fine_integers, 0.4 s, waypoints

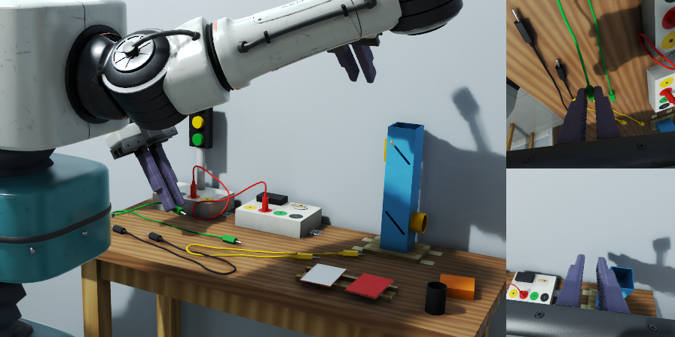R 588 -310 326, 77 -2 -64, -3 -100 0, 20. L 473 9 68, -4 -52 -85, 95 -27 12, 13. Base. Camera -644 -724 493, 86 44 -26, 46 -89 2
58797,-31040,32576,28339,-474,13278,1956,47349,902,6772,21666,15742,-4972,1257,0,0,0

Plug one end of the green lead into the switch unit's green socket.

58815,-31042,32590,28323,-486,13302,1956,47407,1469,14577,24964,12817,-875,0,-13,2,0
